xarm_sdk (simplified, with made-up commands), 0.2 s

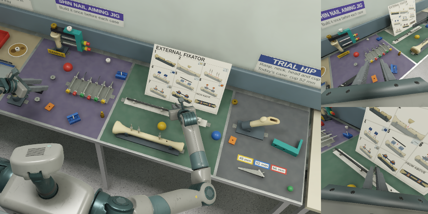R 781 -277 83, 65 37 -66, 50 -87 0, 11. L 582 355 233, 68 -36 -65, -46 -89 0, 42. Base. Camera -264 -429 1635, 54 12 -83, 30 -95 6
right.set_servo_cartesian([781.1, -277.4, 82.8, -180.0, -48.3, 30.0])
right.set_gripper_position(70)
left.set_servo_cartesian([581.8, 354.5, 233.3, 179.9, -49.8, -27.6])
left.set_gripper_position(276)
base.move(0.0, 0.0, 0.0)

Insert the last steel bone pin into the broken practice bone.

right.set_servo_cartesian([781.7, -277.9, 103.3, -180.0, -48.4, 30.1])
right.set_gripper_position(0)
left.set_servo_cartesian([581.8, 354.7, 233.2, 179.9, -49.8, -27.6])
